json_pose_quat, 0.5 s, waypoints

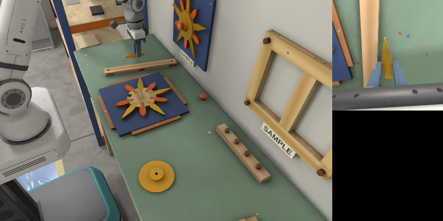R 568 155 61, -1 0 -100, 12 99 0, 21. Camera 192 -730 639, 36 61 -70, 86 -51 0
{"arm": {"position": [0.568, 0.155, 0.061], "rotation": [0.003, -0.063, -0.998, 0.001], "gripper": 0.021}}

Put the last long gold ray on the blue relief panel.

{"arm": {"position": [0.452, 0.011, 0.065], "rotation": [0.003, -0.282, -0.960, 0.002], "gripper": 0.000}}
